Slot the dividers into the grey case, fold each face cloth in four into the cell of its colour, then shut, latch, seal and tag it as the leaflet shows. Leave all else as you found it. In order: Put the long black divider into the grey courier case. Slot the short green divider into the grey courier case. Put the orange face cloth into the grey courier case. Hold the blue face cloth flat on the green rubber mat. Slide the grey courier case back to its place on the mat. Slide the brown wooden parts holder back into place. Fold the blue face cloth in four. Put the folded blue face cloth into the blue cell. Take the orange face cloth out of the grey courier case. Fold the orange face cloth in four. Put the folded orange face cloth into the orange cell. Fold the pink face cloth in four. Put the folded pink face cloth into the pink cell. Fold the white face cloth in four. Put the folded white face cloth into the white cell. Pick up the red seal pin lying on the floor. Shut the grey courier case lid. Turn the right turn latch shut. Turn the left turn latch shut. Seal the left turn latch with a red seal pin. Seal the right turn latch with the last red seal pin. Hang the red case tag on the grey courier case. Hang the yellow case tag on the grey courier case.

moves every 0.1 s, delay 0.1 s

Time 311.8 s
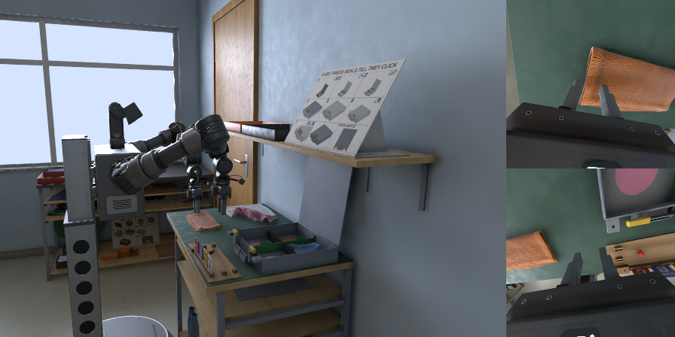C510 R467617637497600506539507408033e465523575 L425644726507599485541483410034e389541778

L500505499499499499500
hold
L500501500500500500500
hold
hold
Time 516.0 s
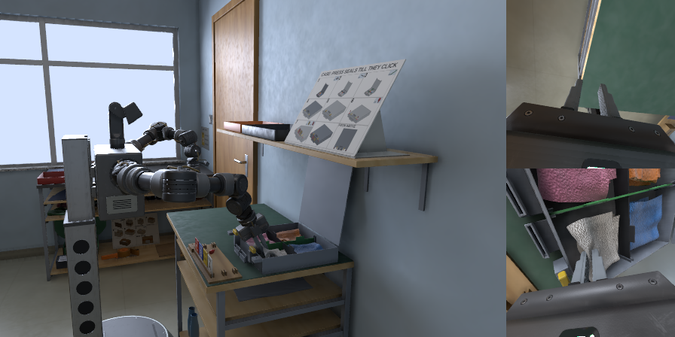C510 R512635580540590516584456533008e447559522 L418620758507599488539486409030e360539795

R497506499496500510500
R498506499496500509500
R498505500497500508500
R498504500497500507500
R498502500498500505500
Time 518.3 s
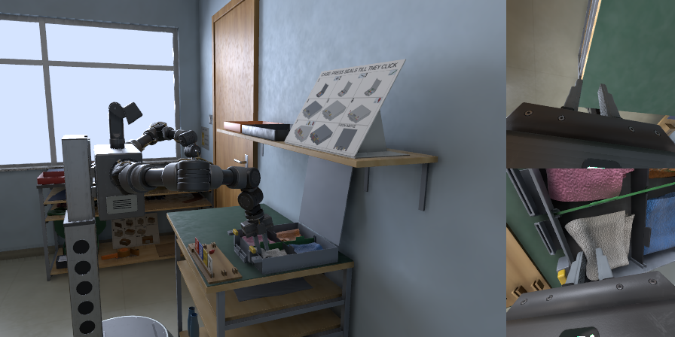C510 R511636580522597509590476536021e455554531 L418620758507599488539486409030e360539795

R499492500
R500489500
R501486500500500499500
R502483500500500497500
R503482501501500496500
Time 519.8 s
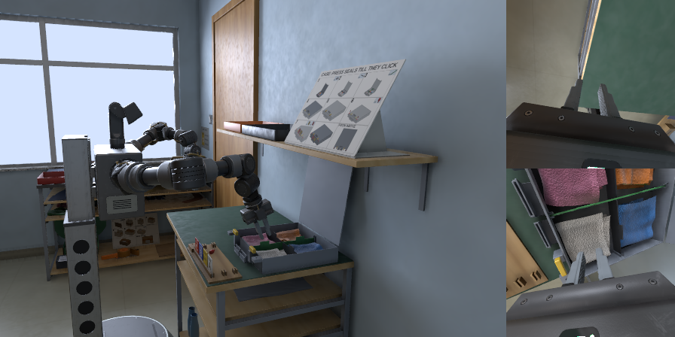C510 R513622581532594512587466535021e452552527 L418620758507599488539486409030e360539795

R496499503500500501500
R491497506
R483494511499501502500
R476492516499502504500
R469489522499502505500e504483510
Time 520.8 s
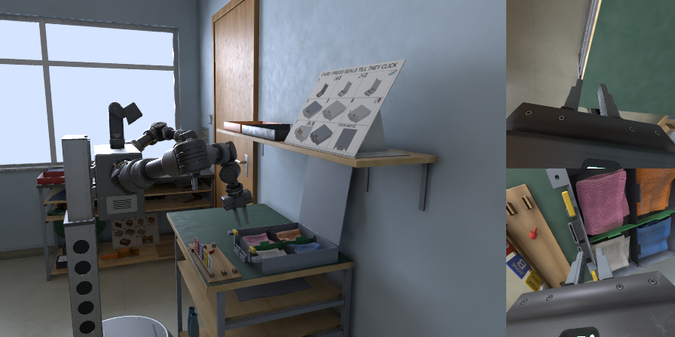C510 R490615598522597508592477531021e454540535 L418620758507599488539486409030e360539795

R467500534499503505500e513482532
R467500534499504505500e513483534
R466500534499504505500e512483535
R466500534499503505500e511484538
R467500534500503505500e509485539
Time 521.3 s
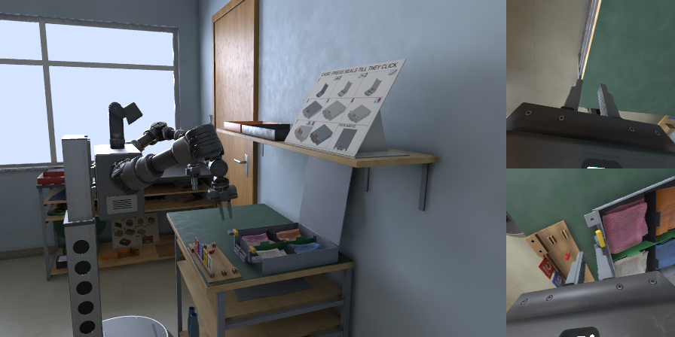C510 R472615615514599504596485525021e461530552 L418620758507599488539486409030e360539795

R467499534500503505500
R470499530499503504500
R475500526499503504500
R482500518
R489500511500501502500
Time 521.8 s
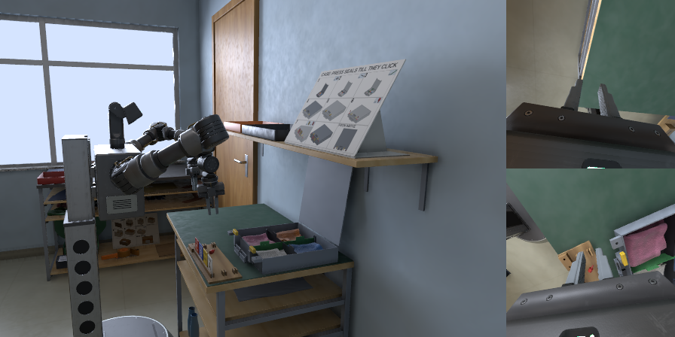C510 R457615631508600501598492520021e465523575 L417620758507599488539486409030e360539795

R495500505
hold
hold
hold
B497500500
B489500500
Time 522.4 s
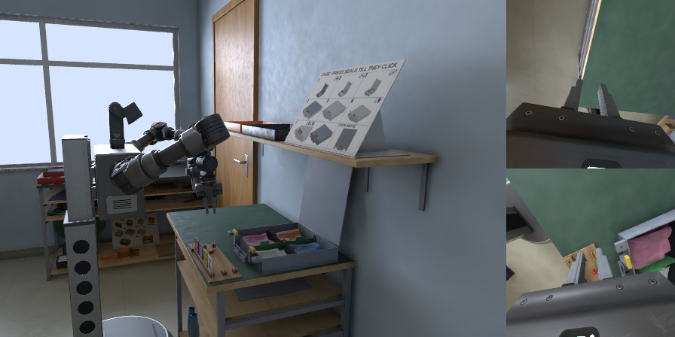C510 R455615632506600501598493520021e464522576 L417620758506599488539486409030e360539795

B477500500
B465500500
R496498498 B454500500
B446500500
B440500500
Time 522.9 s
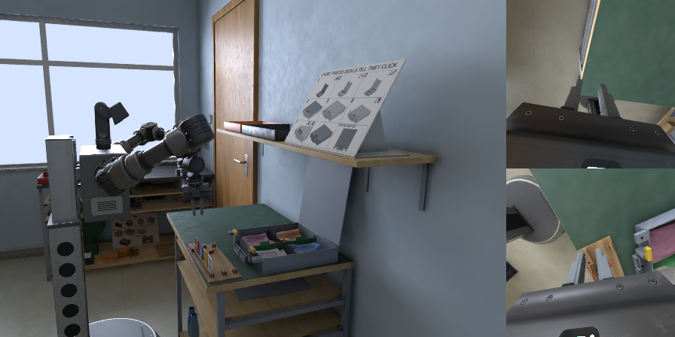C510 R440615625506600501598494519021e452522570 L402620750506599488539486409030e347539789

B436500500
B435500500
B437500501
B441500501
B446500500
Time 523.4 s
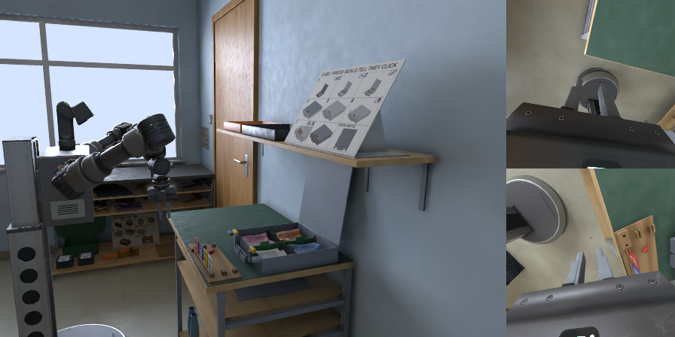C510 R408615611507600502598493520021e421522556 L370619736507599488539486409030e316539775

B455500500
B466500500
B477500500
B489500500
hold
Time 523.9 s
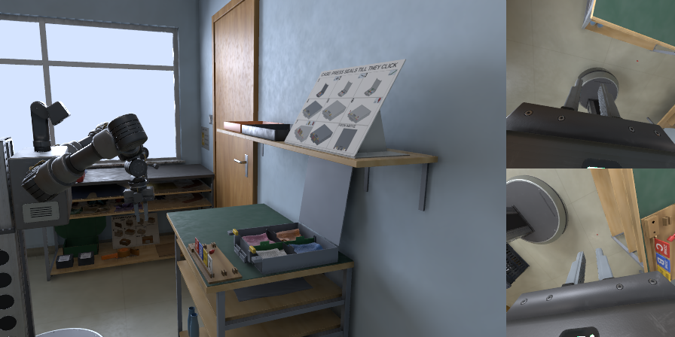C510 R390615603507600502598493520021e401522547 L352619728507599488539486409030e296539766

hold
hold
hold
hold
hold
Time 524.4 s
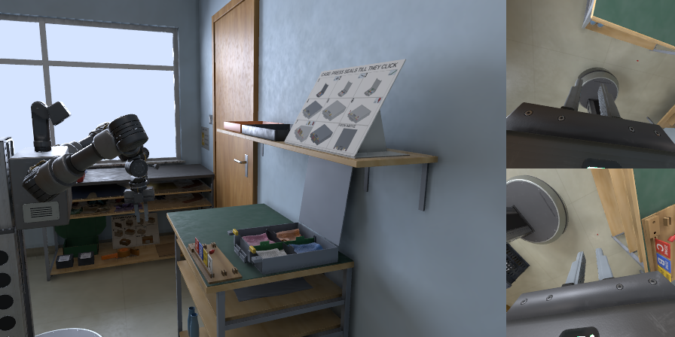C510 R390615603507600501598493520021e400522547 L353619728507599488540486409030e295539765

hold
R502502496500501500503 L499500499
R504505491500501501500 L496500498e498495499
R509509483500502501500 L492499496501500500500e496491498
R514513476500504502500 L489499495e493491499
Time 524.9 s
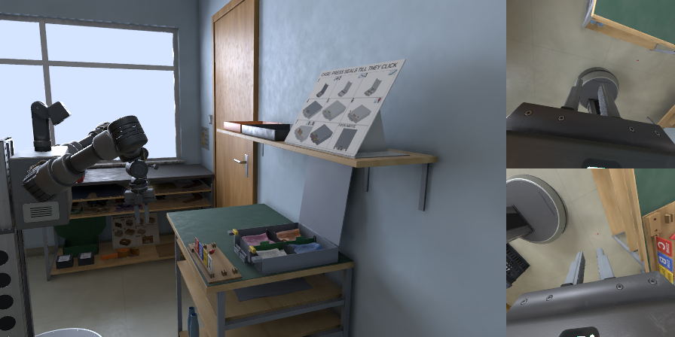C510 R392617600506600501598494518024e401525543 L351620728507599488540486409030e294538765

R518517469500505502500 L485499493501500501500
R520519466499506502500 L483499492501500501500
R521520464499506503500 L482499492501501501500
R520521465499506503500 L483500493501501501500
R520525467500506502500e495522471 L485500494
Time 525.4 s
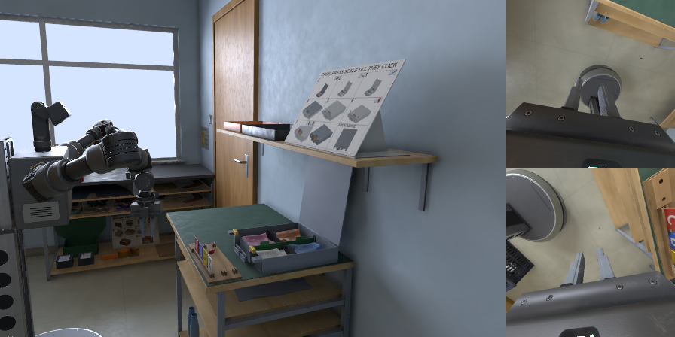C510 R402626584501600500600499509024e401534529 L343619724505599490539489409030e291536766

R518530471500505501500 L488500494501500501500
R517534475500504500500 L490500495
R516537477499504499500 L492500496
R516538477500505499500 L493500496
R516537478500505500500 L493500496
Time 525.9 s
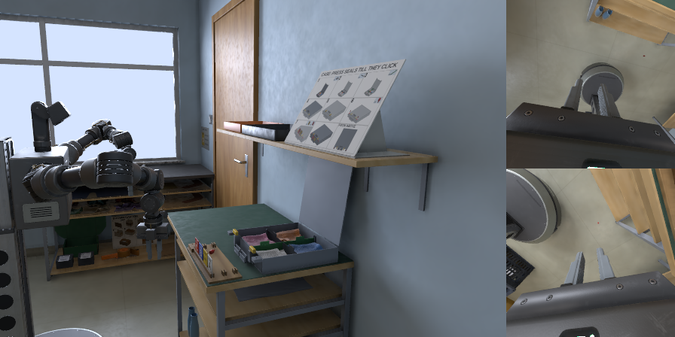C510 R411643570500600500600500500024e400547517 L338619722505599491539490408030e289536766

R516537478500504500500e498529487 L492500495
R516538478500504499500e497531487 L492500495501500501500
R516538477500504499500e496530488 L493500496
R516537478500504499500e497527493 L493499496
R514533480500504500500e498520495 L493499496
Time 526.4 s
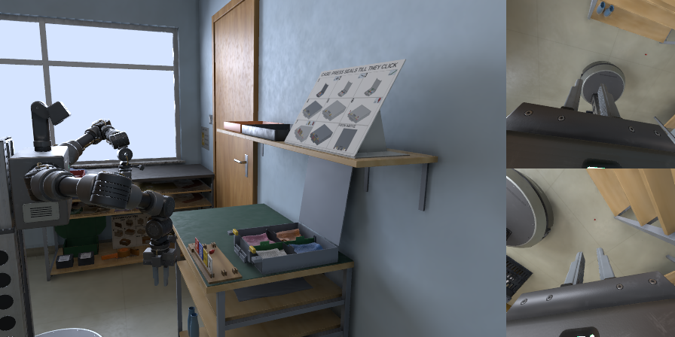C510 R420663559499600500600501493024e398562511 L334619719504600492539491408030e289535766

R512527484500503500500 L494500497
R508519489500502499500 L496500498
R505512493 L497500499
R502506497500501499500
hold
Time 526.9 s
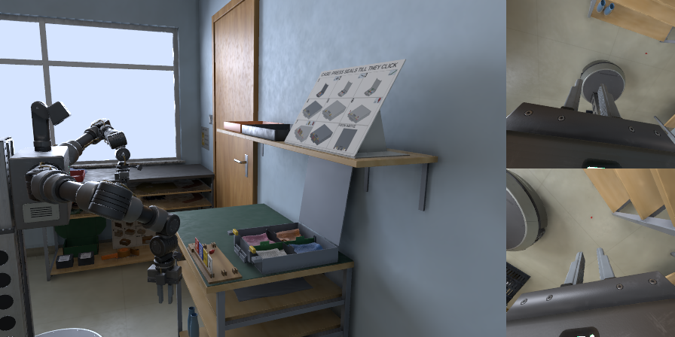C510 R424674552500600500599500489024e398570510 L332619718504600492539491408030e288535766

R500500500
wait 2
R500500500 L500501500
R500502500e499506499 L500503500e501501499
R500506500e499509499 L500506500e501504499
R500510500e500511499 L500510500e500509499
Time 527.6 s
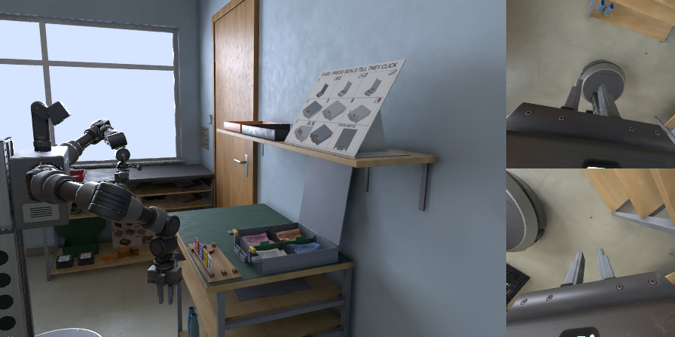C510 R424675552500600500599500488024e398571509 L332620718504600492539491408030e288535766

R500513500e500513500 L500513499e500513499
R500516500e500517500 L500516500e500517499
R500519500e500519500 L500519500e500519500
R500522500e500521501 L500522500e501522500
R500525500e501523501 L500525500e502524501
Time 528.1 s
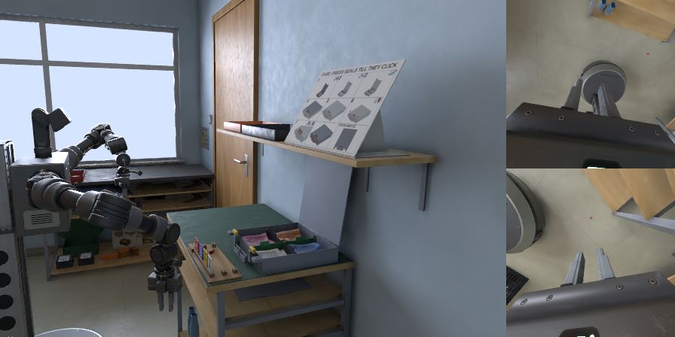C510 R424682552500600500599500488024e398578509 L332627718504600492539491408030e288542766

R500524500e501522501 L500524500e502523500
R500521500e500521500 L500521500e500520500
R499519500e500520499 L500519500e500520499
R499521500e500521500 L500521500e500521500
R500521500e500521500 L500521500e500521500
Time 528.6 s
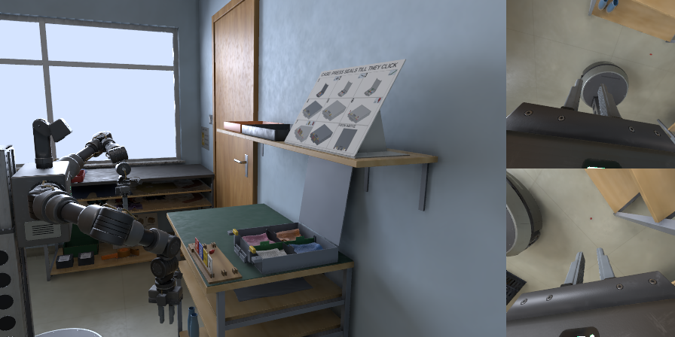C510 R424694552500600500599500488024e398590510 L332639718504600492539491408030e289554766

R500520500e500521500 L500520500e500521500
R500520500e500520500 L500520500e500520500
R500520500e500520500 L499520500e500520500
R500520500e500520500 L499519500e500520500
R500519500e500519500 L500519500e500519500
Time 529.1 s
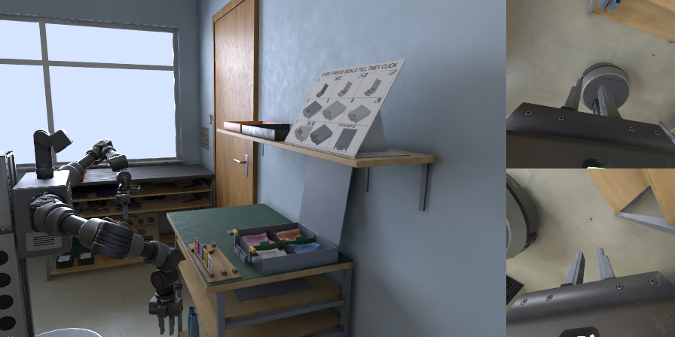C510 R424705552500600500599500488024e398601510 L332650718504600492539491408030e289564766

R500517500e500518500 L500518500e500518499
R500519500e500519500 L500520500e501520499
R500519500e500520500 L500519500e500520500
R500520500e500520500 L500519500e500520500
R500519500e500520500 L500519500e500519500
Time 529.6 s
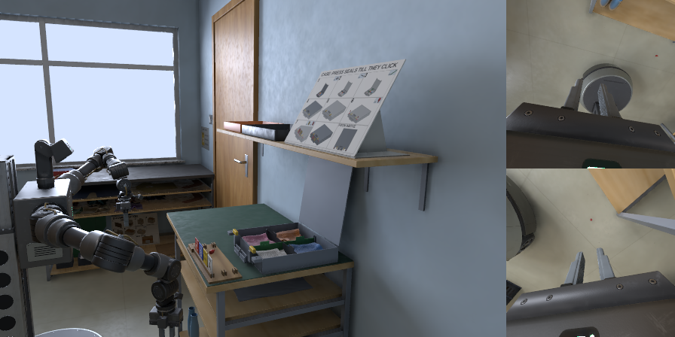C510 R425716552500600500599500488024e398613510 L332661718504600492539491408030e289577766

R499518500e500519500 L500519500e500519499
R500520500e500521500 L500521500e500521500
R500522500e500521500 L500521500e500521500
R500520500e500520500 L500519500e500520500
R500518500e500519500 L500519500e500519500
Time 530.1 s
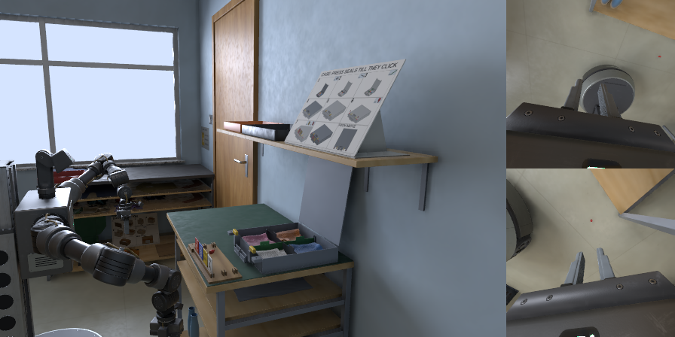C510 R424727552500600500599500488024e398623510 L332672718504600492539491408030e289587766

R500519500e500520500 L499520500e500520500
R500519500e500519500 L500519500e500519499
R500520500e500520500 L500520500e500520499
R500521500e500521500 L500520500e500521500
R500521500e500521500 L500520500e500521500
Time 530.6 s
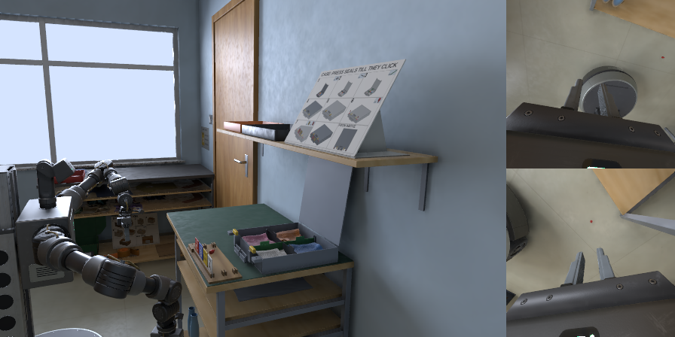C510 R424736552500600500599500488024e398631510 L332681718504600492539491408030e289595766

R500521500e500521500 L500521500e501521500
R500519500e500519500 L500519500e500519500
R500517500e500518500 L500518500e500518499
R500518500e500519500 L500519500e500519499
R499521500e500521500 L500521500e500521500
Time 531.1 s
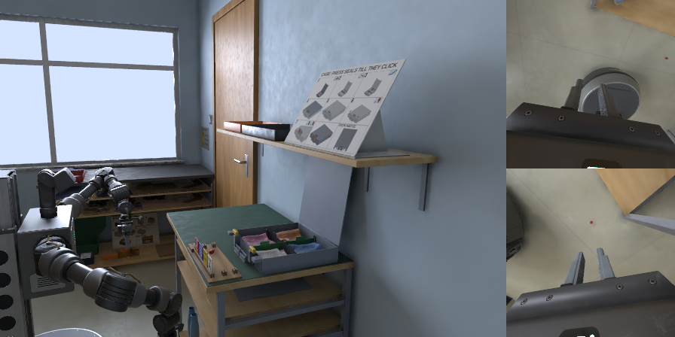C510 R425747552500600500599500488024e398644510 L332692718504600492539491408030e289608766

R500522500e500521500 L500521500e500521500
R500520500e500521500 L500520500e500520500
R500519500e500520500 L499519500e500520500
R500519500e500519500 L500519500e500519500
R500519500e500519500 L500519500e500519500
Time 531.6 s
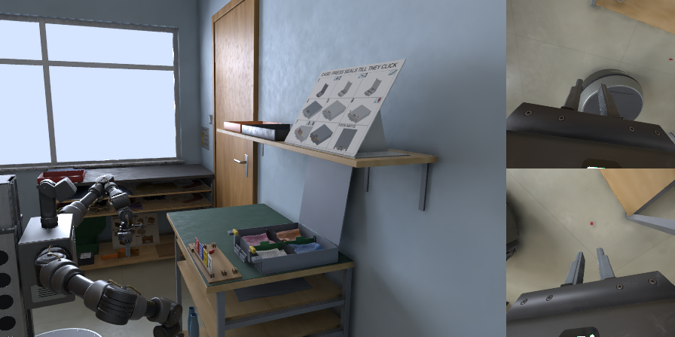C510 R424758552500600500599500488024e398654510 L332703718504600492539491408030e288618766

R500518500e500519500 L500519500e500519500
R500519500e500519500 L500519500e500519500
R500519500e500519500 L500519500e500519500
R500519500e500519500 L500519500e500520500
R500518500e500519499 L500518500e499519499
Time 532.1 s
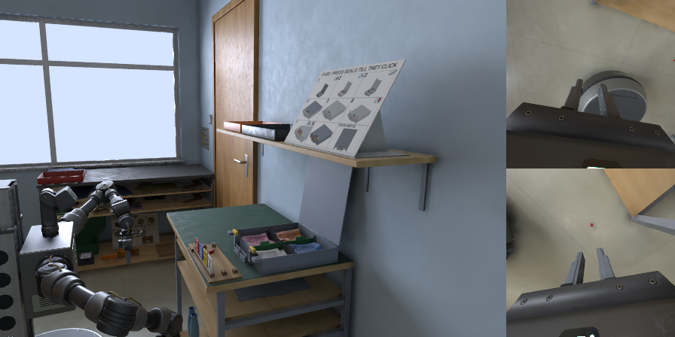C510 R424767552500600500599500488024e398662510 L332712718504600492539491408030e289626766

R500515500e499518498 L500515500e498517499
R499511500e499514499 L500511500e498513499
R500507500e500509499 L500507500e499508500
R500504500 L499504500e500504500
Le500502500
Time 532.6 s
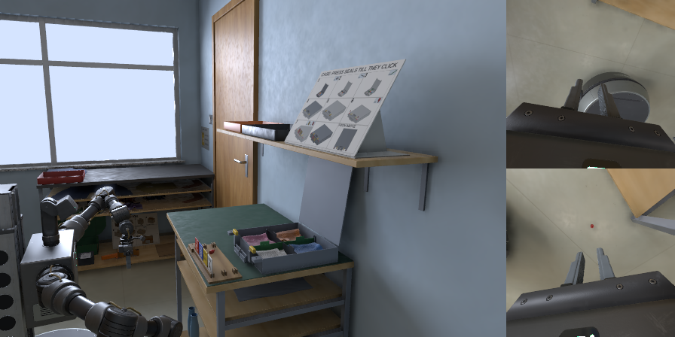C510 R424774552500600500599500488024e398671509 L332719718504600492539491408030e288634766

hold
hold
hold
R500502500 L500502500
R500506500e500505501 L500506500e501506500
R500512500e500511500 L500512500e501512500
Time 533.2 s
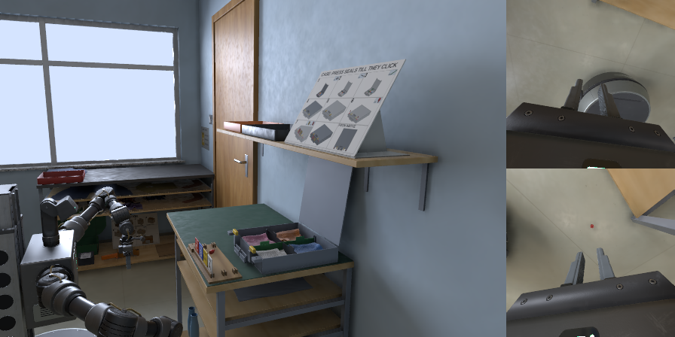C510 R424774552500600500599500488024e398671509 L332719718504600492539491408030e288634766

R500518499e500517500 L500518500e501518500
R500523500e501521501 L500523500e502522500
R500524500e501522501 L500524500e502522500
R500522500e500521501 L500522500e501520500
R500518500e500519500 L500518500e500519500
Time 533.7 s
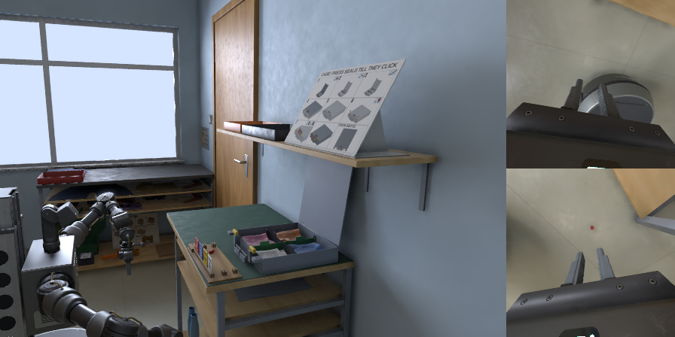C510 R424784552500600500599500488024e398679510 L332729718503600492539491408030e289643766

R500519500e500519500 L500519500e500519500
R500519500e500519500 L500519500e500519500
R500519500e500519500 L500519500e500519500
R500517500e500518500 L500518500e500519500
R500518500e500518500 L500518500e500519500
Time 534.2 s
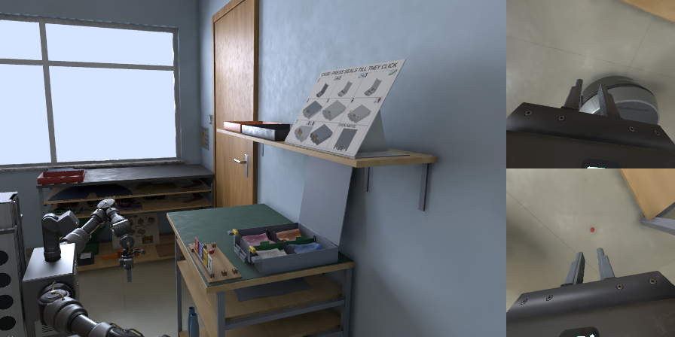C510 R424795552500600500599500488024e398691510 L332740718504600492539491408030e289655766

R500518500e500518500 L500518500e500518499
R500520500e500520500 L500519500e500519499
R500520500e500521500 L500520500e500520500
R500519500e500520500 L500519500e500519500
R500518500e500518500 L500518500e500519500
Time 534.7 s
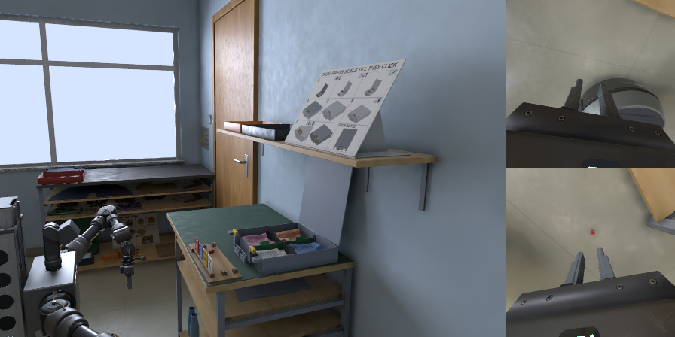C510 R424805552500600500599500488024e398701510 L332750718504600492539491408030e289665766

R500518500e500518500 L500518500e500519500
R500519500e500519500 L500519500e500519500
R500518500e500519500 L500519500e500519499
R500516500e499518499 L500516500e499518499
R499511500e499515498 L500511500e498514499
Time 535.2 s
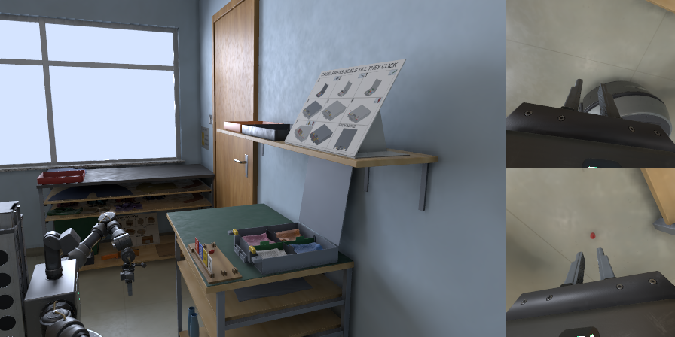C510 R425815552500600500599500488024e398711510 L332760718504600492539491408030e288675766

R500505500 L500505500e498507499
hold
hold
R500501500
hold
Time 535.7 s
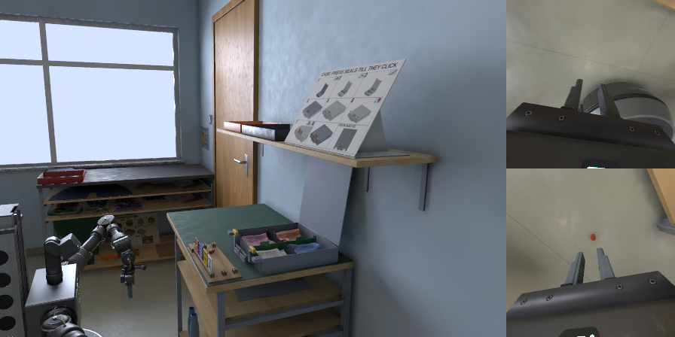C510 R424816552500600500599500488024e398713509 L332762718504600492539491408030e288677766

hold
R500502500
R500505500
R501510499
R501514499
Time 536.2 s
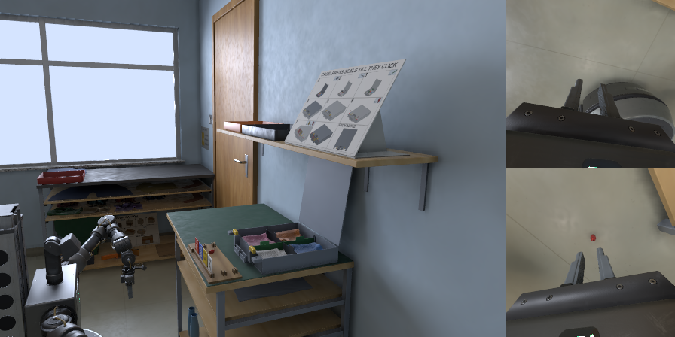C510 R424818552500600500599500488024e398714509 L332762718504600492539491408030e288677766

R502518499
R502520499
R502522500
R502521499
R502519499
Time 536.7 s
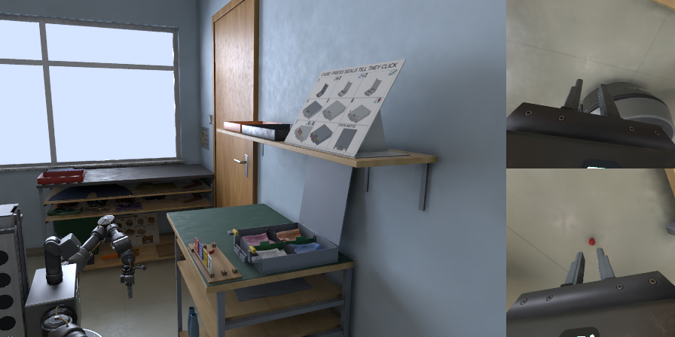C510 R425827552500600500599500488024e399719512 L332762718504600492539491408030e288677766

R501516500
R501512500500500501500
R501507500
hold
hold
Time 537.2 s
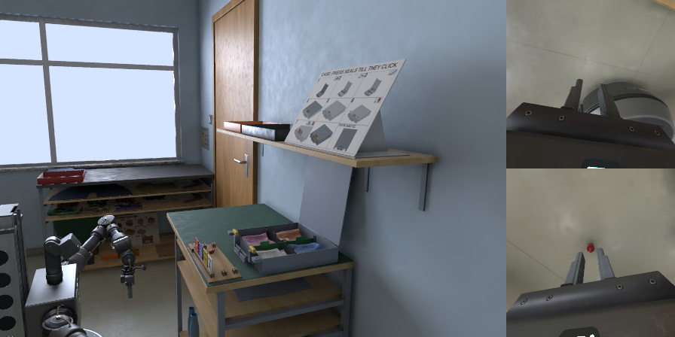C510 R426834551499600500599501488024e400723515 L332762718504600492539491408030e288677766

hold
R500500500500500500491
R500501500
R500503499
R500505499
R500507500
